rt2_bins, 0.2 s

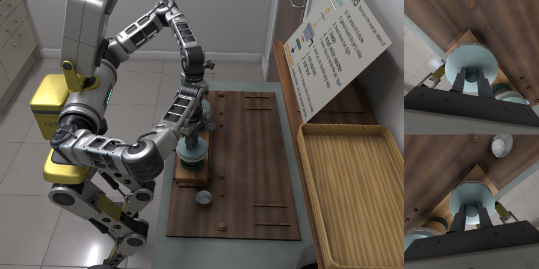R 396 -94 992, 0 0 -100, -50 -87 0, 26. L 396 97 1005, 0 0 -100, 58 -81 0, 26. Base. Camera 453 -953 1880, -2 71 -70, 100 3 1

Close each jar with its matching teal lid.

0 128 128 125 128 128 128 218 128 128 126 128 128 128 218 128 128 128
